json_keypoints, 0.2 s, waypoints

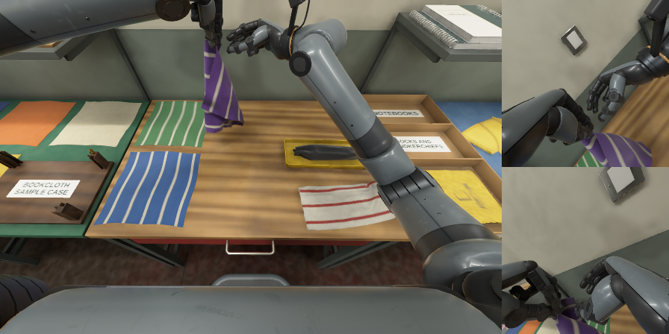R 648 44 1092, -1 95 -31, 100 1 1, 26, tips 16 26 124, 25 68 124, 6 68 125, -13 40 67. L 614 84 1116, 18 0 -98, -95 26 -18, 0, tips 15 -42 124, 24 -48 124, 6 -49 125, -14 -43 56. Base. Head 0 55. Camera 122 0 1306, 57 0 -82, 0 -100 0
{"right": {"points": [649.3, -70.7, 1128.8, 625.7, 43.3, 1091.9, 671.3, 43.7, 1092.3], "thumb": [16.4, 25.7, 123.5], "index": [25.4, 67.9, 124.1], "middle": [5.6, 67.8, 125.1], "ring": [-13.1, 40.2, 66.7]}, "left": {"points": [592.3, 83.9, 1233.7, 604.9, 86.6, 1114.0, 623.9, 81.3, 1117.5], "thumb": [14.6, -41.7, 123.9], "index": [23.6, -48.4, 124.2], "middle": [5.6, -49.4, 124.9], "ring": [-13.6, -42.7, 56.2]}, "base": [0.0, 0.0, 0.000], "head": [-0.001, 0.959]}

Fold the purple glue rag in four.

{"right": {"points": [649.6, -64.3, 1124.3, 626.6, 49.7, 1087.5, 670.8, 50.1, 1087.8], "thumb": [16.4, 26.7, 123.5], "index": [25.4, 66.8, 124.1], "middle": [5.6, 67.7, 125.1], "ring": [-13.1, 40.2, 66.8]}, "left": {"points": [592.2, 84.1, 1234.0, 604.6, 86.9, 1114.2, 624.0, 81.5, 1117.8], "thumb": [19.2, -63.1, 115.4], "index": [22.6, -37.4, 119.3], "middle": [5.6, -39.6, 120.1], "ring": [-13.4, -42.4, 56.4]}}
